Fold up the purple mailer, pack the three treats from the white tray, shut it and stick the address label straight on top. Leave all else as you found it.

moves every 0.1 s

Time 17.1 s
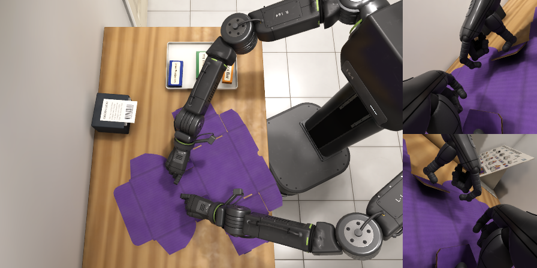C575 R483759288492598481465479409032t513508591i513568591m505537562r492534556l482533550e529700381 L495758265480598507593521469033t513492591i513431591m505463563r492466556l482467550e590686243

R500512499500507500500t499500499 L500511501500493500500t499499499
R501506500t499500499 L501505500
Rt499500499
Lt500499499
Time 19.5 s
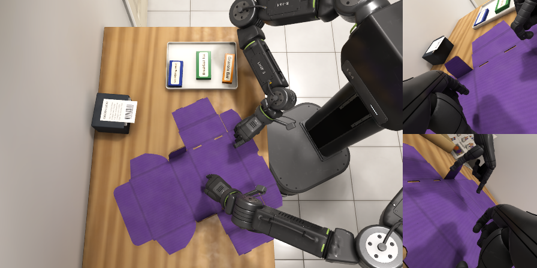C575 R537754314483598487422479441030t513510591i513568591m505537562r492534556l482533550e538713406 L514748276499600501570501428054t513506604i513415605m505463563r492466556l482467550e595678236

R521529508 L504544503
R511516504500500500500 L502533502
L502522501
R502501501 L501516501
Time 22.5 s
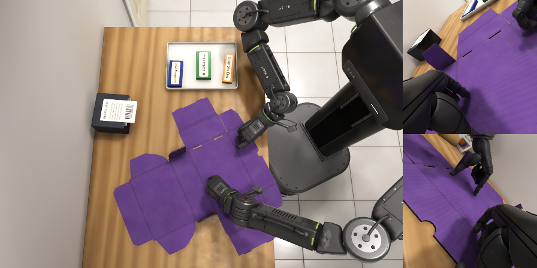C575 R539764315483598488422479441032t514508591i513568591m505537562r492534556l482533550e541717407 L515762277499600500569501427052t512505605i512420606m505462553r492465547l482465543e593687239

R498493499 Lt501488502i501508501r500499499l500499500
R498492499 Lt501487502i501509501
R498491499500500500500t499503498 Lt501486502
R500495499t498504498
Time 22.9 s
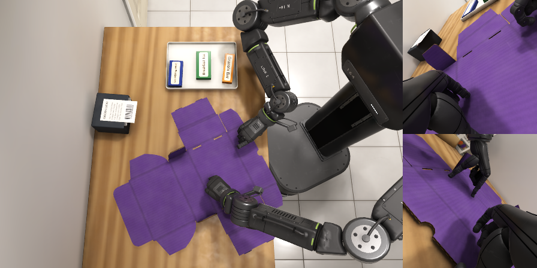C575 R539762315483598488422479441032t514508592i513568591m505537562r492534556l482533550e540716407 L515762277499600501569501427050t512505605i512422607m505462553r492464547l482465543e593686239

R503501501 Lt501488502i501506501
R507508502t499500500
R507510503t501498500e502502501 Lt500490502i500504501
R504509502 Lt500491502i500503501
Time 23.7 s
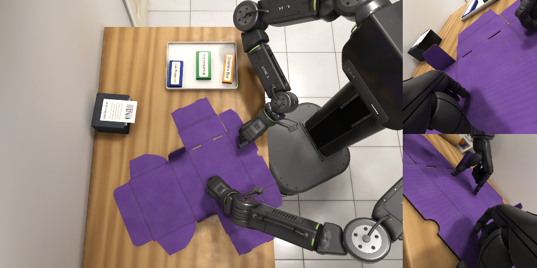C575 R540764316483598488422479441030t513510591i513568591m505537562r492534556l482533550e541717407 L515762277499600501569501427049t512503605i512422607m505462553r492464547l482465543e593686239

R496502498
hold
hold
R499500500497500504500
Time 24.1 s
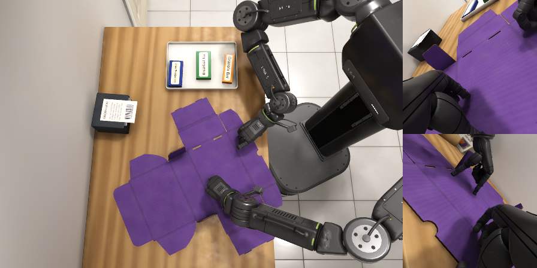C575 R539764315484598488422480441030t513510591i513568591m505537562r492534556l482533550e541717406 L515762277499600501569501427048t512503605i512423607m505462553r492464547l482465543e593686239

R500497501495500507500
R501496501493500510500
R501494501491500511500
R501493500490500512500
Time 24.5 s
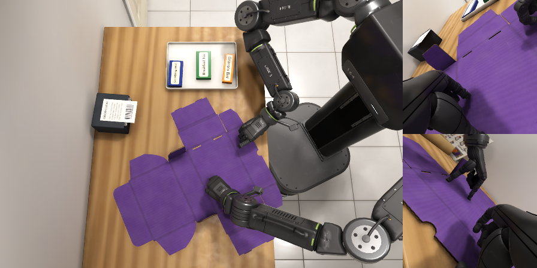C575 R539762315474594480425467443031t513509591i513568591m505537562r492534556l482533550e542718408 L515762277499600501569501427048t512503605i512423607m505462553r492464547l482465543e593686239

R501491500490500512500e514512511
R500490500491500512500t499501500e516513511
R500488500492500511500e515512511
R499487500493500510500e512509509
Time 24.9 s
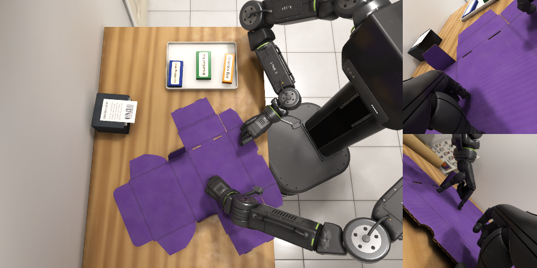C575 R539759315462588471430452447031t513509592i513568591m505537562r492534556l482533550e547722412 L515762277499600501569501427048t512503605i512424607m505462553r492464547l482465543e593686239

R498487499494500508500t499502499e510507507
R496486498e507505505
R495485497t499503498e504503503
R493484496e503503501
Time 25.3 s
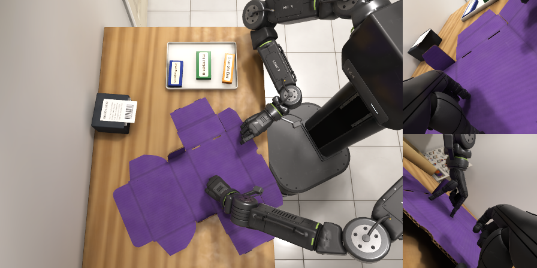C575 R538755315457584467433446449032t513508592i513568591m505537562r492534556l482533550e550724414 L514761277499600500569501427047t512503605i512424607m505462553r492464547l482465543e593686239

R490484494501500499500e503503500
R488484492502500498500t500504498e503504498
R485485491502500497500
R480486489503500495500
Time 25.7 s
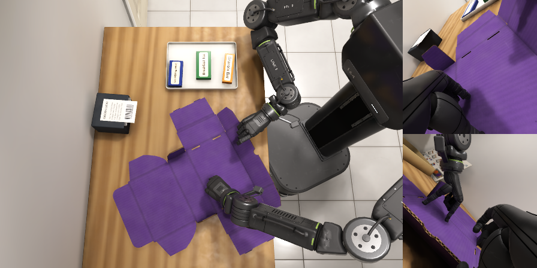C575 R534749313459586469432448448030t512511590i513568591m505537562r492534556l482533550e551725413 L515761277499600500569501427047t512502606i511424607m505462553r492464547l482465543e593686239

R476489487505500493500
R470493484509500489500
R467498482511500486500
R466503482512500484500e474479475
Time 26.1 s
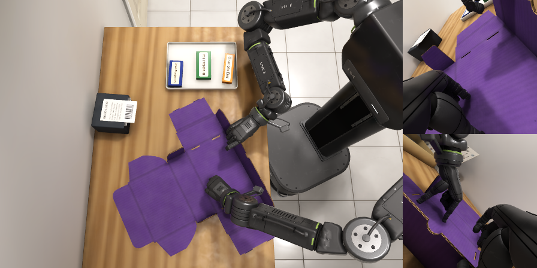C575 R527748310467591476427459444028t513512590i513568591m505537562r492534556l482533550e545722408 L515761277499600500569501427046t512502606i511424607m505462553r492464547l482465543e593686239

R468507484511500485500t500500499e476480476
R471512486509500488500e482484479
R474517488507500491500t500499500
R478519489t500498500
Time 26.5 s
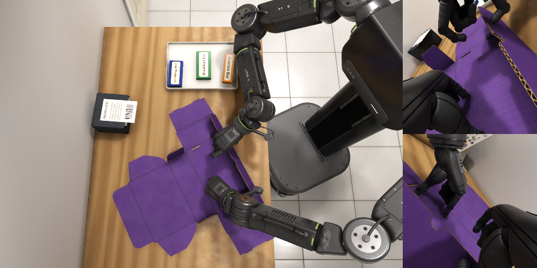C575 R518751305481597486423477441028t513512590i513568591m505537562r492534556l482533550e539716401 L514761277499600500569501427046t512502606i512424607m505462553r492464547l482465543e593686239

R483519492
R490514495
R496508498t500498500
R504500502
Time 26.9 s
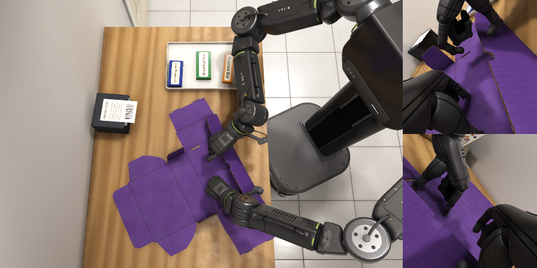C575 R514754303483598488422479441029t513511590i513568591m505537562r492534556l482533550e539716399 L515761277499600500569501427045t512501606i511424607m505462553r492464547l482465543e593686239

R510494505
R517489508
R522488510t499499500
R525491511
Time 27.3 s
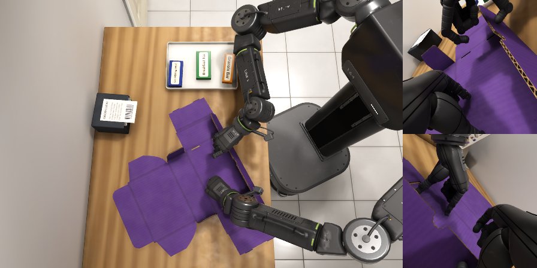C575 R519751306483598488422479441031t513509591i513568591m505537562r492534556l482533550e539717401 L515761277499600500569501427045t512501606i512425607m505462553r492464547l482465543e593686239

R524496511
R522500510
R518502511t500501499e503501510
R511504522e503496522
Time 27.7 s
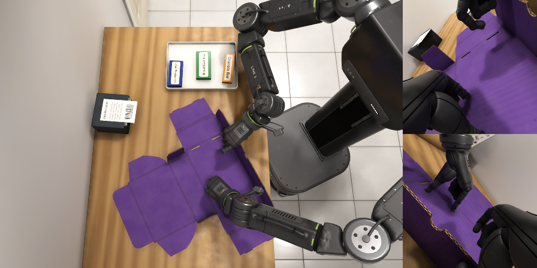C575 R526751309483598487422479441031t512510591i513568591m505537562r492534556l482533550e541718404 L515761277499600501569501427045t512501606i512425607m505462553r492464547l482465543e593686239

R503506536e506491537
R495506546498498502500t501500500e513489552
R491505550496495504500
R487503551494492507500
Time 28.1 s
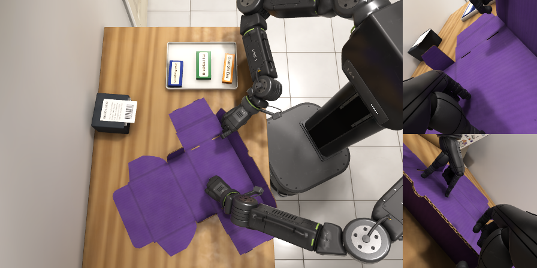C575 R524753324481597484425475439030t513510591i513568591m505537562r492534556l482533550e544715418 L515761277499600501569501427045t512501606i512425607m505462553r492464547l482465543e593686239

R486502548493491509500
R490501534494493507500
R495501518
hold
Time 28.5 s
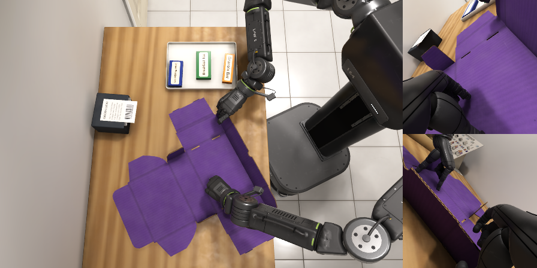C575 R521753334475594477431466436030t513510591i513568591m505537562r492534556l482533550e550707434 L515761277499600500569501427045t512501606i512425607m505462553r492464547l482465543e593686239

hold
hold
R487499499501494500500
R476497497502489499500
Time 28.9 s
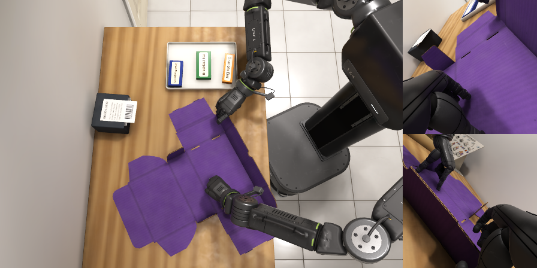C575 R521753334476594476432466435030t513510591i513568591m505537562r492534556l482533550e550707434 L515761277499600501569501427045t512501606i512425607m505462553r492464547l482465543e593686239

R469494491504483497500
R472492485505481495500
R477491477506479495500
R482490470507479495500t499500500
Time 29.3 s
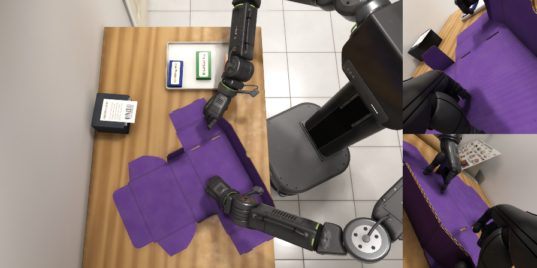C575 R511751329485596478448474419031t514510591i513568591m505537562r492534556l482533550e543700431 L515761277499600501569501427046t512501606i512425607m505462553r492464547l482465543e593686239

R489490464508479496500
R496491460508479496500e469479459
R505494460508477497500e473482458
R512497461506476497500e478486460
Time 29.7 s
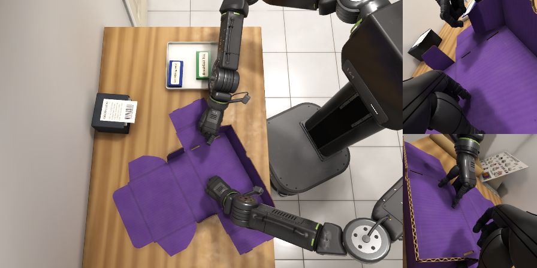C575 R510749317494599484469483406031t513509591i513568591m505537562r492534556l482533550e534694419 L514761277499600501569501427046t512501606i512425607m505462553r492464547l482465543e593686239

R519499466504476499500t500501499e484490465
R524501472502476499500
R527503478501477500500
R529504483500477500500t500501500
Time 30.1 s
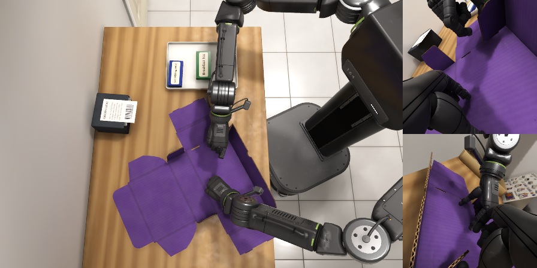C575 R518749308499599486495486401030t512511591i513568591m505537562r492534556l482533550e529691409 L514761277499600501569501427046t512501606i512425607m505462553r492464547l482465543e593686239

R530504488500478500500
R530504493500478500500
R528503497499480499500t501500500
R525502500498481499500
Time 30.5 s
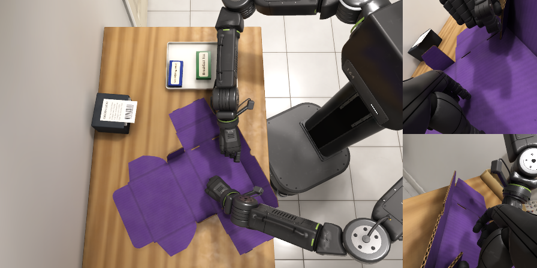C575 R526751306502599486516486402029t512511591i513568591m505537562r492534556l482533550e528692405 L514761277499600501569501427045t512501606i512425607m505462553r492464547l482465543e593686239

R520501502497485499500t501499500
R515501503497489499500t501499500
Rt501499500
R504501501
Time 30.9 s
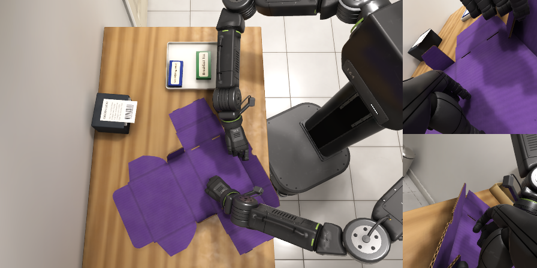C575 R532751306505598483530483406030t513510591i513568591m505537562r492534556l482533550e529694406 L514761277499600501569501427045t512501606i512425607m505462553r492464547l482465543e593686239

hold
hold
hold
hold
R488482503499508500500
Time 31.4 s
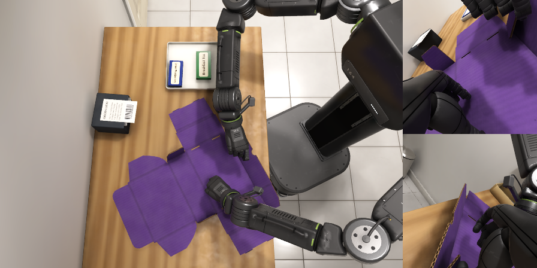C575 R532751306505598483530483406030t513510591i513568591m505537562r492534556l482533550e529695406 L514761277499600501569501427045t512501606i512425607m505462553r492464547l482465543e593686239

R477466508497515499500
R467461523497518499500e504477533
R465471539498516499500e510481542
R464485552499512500500e515485546
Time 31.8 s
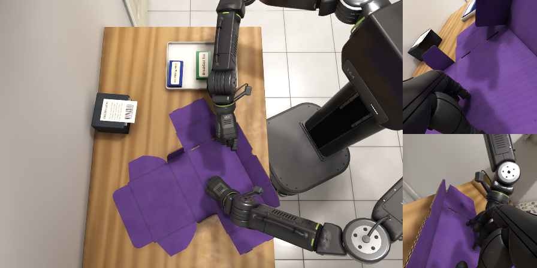C575 R522740314503598480513480403030t513510591i513568591m505537562r492534556l482533550e530689414 L514761277499600501569501427045t512501606i512425607m505462553r492464547l482465543e593686239

R464495556499510500500
R459504554499508500500
R454512548499507500500
R449519543500505500500
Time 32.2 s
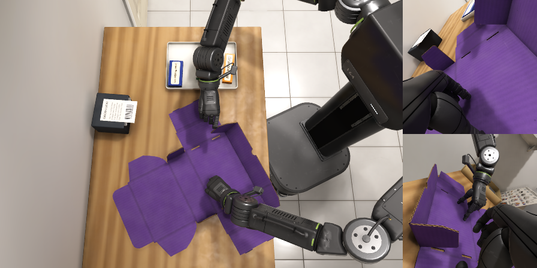C575 R508741332501598478504478402030t513510591i513568591m505537562r492534556l482533550e536687427 L515761277499600501569501427045t512501606i512425607m505462553r492464547l482465543e593686239

R447523538500505500500
R448527533500504500500
R451531529500504500500
R460538520e496519482
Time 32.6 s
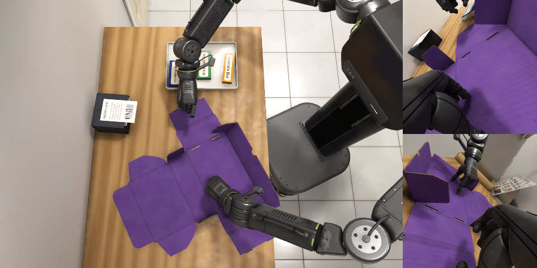C575 R491750343500598478499478402030t513510591i513568591m505537562r492534556l482533550e537692427 L515761277499600501569501427045t512501606i512425607m505462553r492464547l482465543e593686239

R471541512502502501500e494519478
R484532504e495514482
R493519500
hold
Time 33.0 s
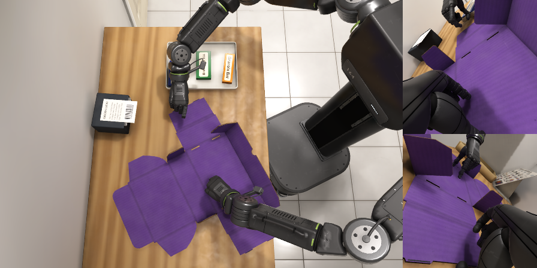C575 R485760345500598479498479402030t513510591i513568591m505537562r492534556l482533550e536697422 L514761277499600501569501427046t512501606i512425607m505462553r492464547l482465543e593686239

hold
R500500499500500500500
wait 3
R501504499
R501508498
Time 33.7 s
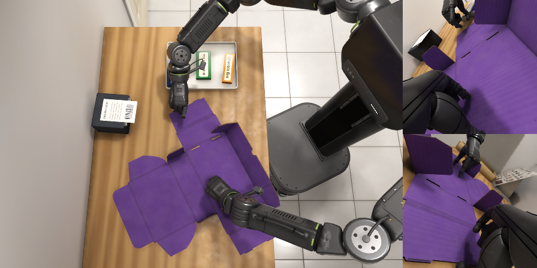C575 R485760345499598479498479402030t513510591i513568591m505537562r492534556l482533550e536697422 L514761277499600501569501427045t512501606i512425607m505462553r492464547l482465543e593686239

R502511498
R502511497
R503509496
R504506494
